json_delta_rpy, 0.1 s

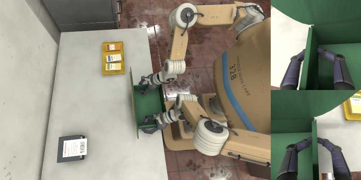R 496 -129 37, 58 -5 -81, -5 -100 3, 4, tips 0 -14 144, 0 7 143. L 494 104 24, 76 17 -63, 10 -98 -15, 2, tips 0 11 143, 0 -8 145. Base. Camera 554 218 867, -4 -38 -93, -100 8 1

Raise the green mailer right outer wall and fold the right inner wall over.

{"right": {"position": {"x": 3.9, "y": 1.9, "z": 2.9}, "rotation": {"roll": 0.0, "pitch": 0.1, "yaw": -0.3}, "grip": 0.00, "thumb": {"thumb_x": 0.0, "thumb_y": -1.5, "thumb_z": 0.6}, "index": {"index_x": 0.0, "index_y": 2.4, "index_z": 1.0}}, "left": {"position": {"x": 5.4, "y": 2.1, "z": 4.9}, "grip": 0.00, "thumb": {"thumb_x": 0.0, "thumb_y": 1.2, "thumb_z": 1.1}, "index": {"index_x": 0.0, "index_y": -1.8, "index_z": 2.0}}}
